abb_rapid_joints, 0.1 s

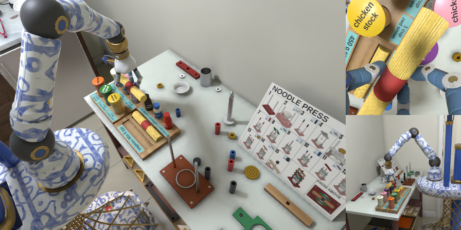R joints -3 29 27 108 -19 46 39, 466 179 174, 2 0 -100, 100 1 2, 31, tips 0 -34 147, 16 10 144, -15 9 144. Torso joints 565. Base. Camera 167 -579 878, 34 54 -77, 77 -63 -10
MoveAbsJ [-2.5,29.4,27.1,108.1,-19.0,46.1,39.3], vmax, fine, tool0;
g_MoveTo 31.0;
Set_thumb [0.0,-34.3,146.6];
Set_index [15.7,9.7,144.3];
Set_middle [-15.4,8.8,144.3];
Set_torso [564.8];
Set_base [0.0,0.0,0.0];

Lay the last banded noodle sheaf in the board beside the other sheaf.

MoveAbsJ [3.5,23.1,27.8,118.2,-16.6,42.2,34.5], vmax, fine, tool0;
g_MoveTo 15.8;
Set_thumb [0.0,-17.6,141.3];
Set_index [11.5,0.9,141.1];
Set_middle [-8.3,-4.0,138.3];
Set_base [0.0,0.1,0.0];
